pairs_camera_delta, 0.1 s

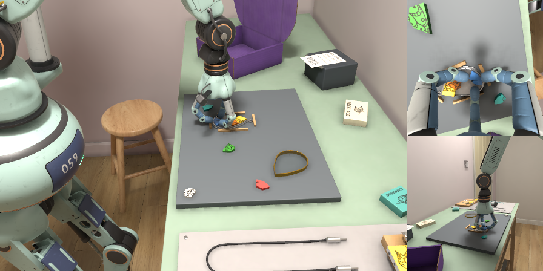R 38 -38 979, 4 81 59, -57 -46 68, 25, tips 0 -21 133, 17 10 133, -18 10 133. Base. Camera 570, -6 -81 -59

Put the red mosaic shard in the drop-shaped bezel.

position x=+0 y=-5 z=-5 rotation rx=+0.0 ry=+0.3 rz=-0.5 grip=+7 thumb thumb_x=+0 thumb_y=-3 thumb_z=+0 index index_x=+3 index_y=+2 index_z=+0 middle middle_x=-3 middle_y=+2 middle_z=+0
